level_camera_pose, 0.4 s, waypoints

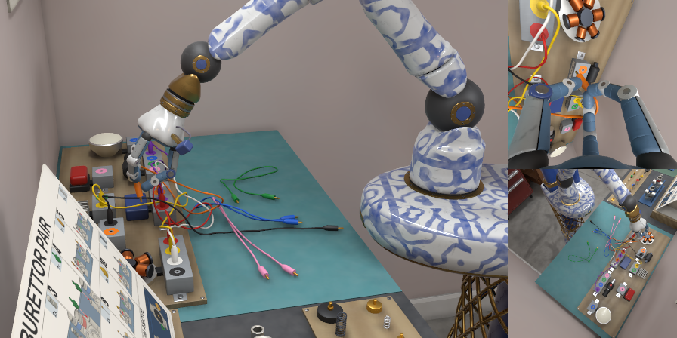R -223 492 1065, -51 84 -17, -85 -52 -1, 11, tips 0 -27 147, 5 -3 138, -7 -3 139. Base. Camera 1476, 0 41 91, 100 -1 0
R444623516449584483415448499011t500500500i500500500m500500500 B500500500

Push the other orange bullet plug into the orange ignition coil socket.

R430637517440579492422439483020i481498486m519498487
